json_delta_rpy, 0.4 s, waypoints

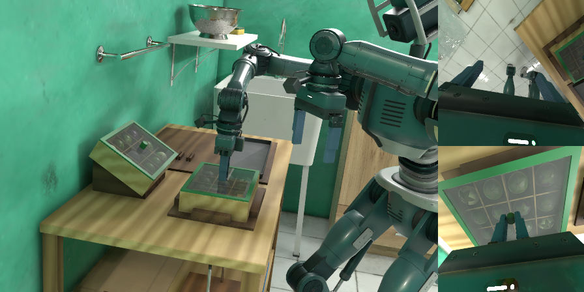R 514 -111 842, 1 0 -100, -56 -83 -1, 17. L 476 223 1030, 0 0 -100, 0 -100 0, 110. Base. Camera 1053 1034 1318, -39 -87 -30, -92 38 9

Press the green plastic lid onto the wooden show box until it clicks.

{"right": {"rotation": {"roll": 0.0, "pitch": 0.1, "yaw": 0.0}, "grip": 0.40}, "left": {"position": {"x": -0.2, "y": 0.1, "z": -0.2}}, "base": {"forward": 0.0, "left": 0.1, "turn_left": 0.0}}
